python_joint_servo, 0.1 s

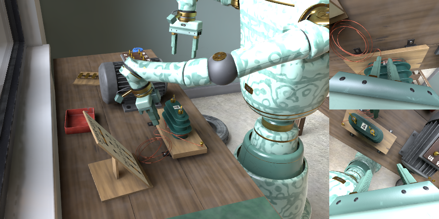R joints 106 46 -90 135 126 -104 77, 362 -143 260, 7 7 -100, 71 -71 0, 70. L joints 80 -3 -84 43 125 -116 -118, 514 9 83, -34 -1 -94, -36 -92 14, 18. Torso joints 294. Base. Camera 789 1015 716, -25 -83 -49, -96 29 0
right.servo_j([1.853, 0.799, -1.568, 2.353, 2.199, -1.820, 1.343])
right.gripper.move(0.070)
left.servo_j([1.394, -0.053, -1.466, 0.747, 2.185, -2.023, -2.059])
left.gripper.move(0.018)
torso.move(0.294)
base.move(0.000, 0.000, 0.000)

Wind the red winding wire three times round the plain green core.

right.servo_j([1.854, 0.799, -1.567, 2.354, 2.200, -1.820, 1.344])
left.servo_j([1.403, -0.052, -1.473, 0.749, 2.193, -2.019, -2.061])
